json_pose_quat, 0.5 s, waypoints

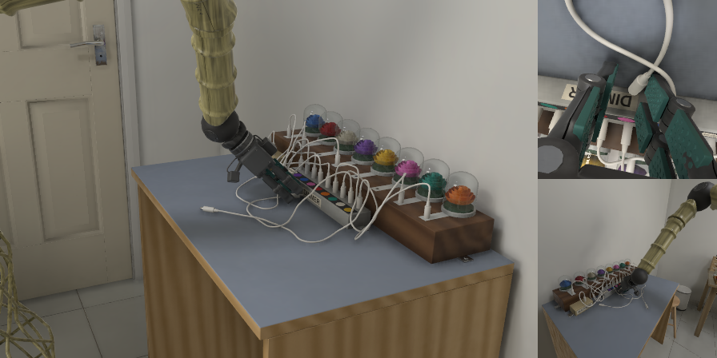R 834 -38 31, 70 -6 -71, 10 100 1, 30. Base. Camera 457 -1413 591, 22 91 -35, 97 -23 1
{"arm": {"position": [0.834, -0.038, 0.031], "rotation": [0.380, 0.046, 0.924, -0.016], "gripper": 0.030}, "base": [0.000, 0.000, 0.000]}

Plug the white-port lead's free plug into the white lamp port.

{"arm": {"position": [0.834, -0.038, 0.027], "rotation": [0.383, 0.045, 0.923, -0.019], "gripper": 0.000}}
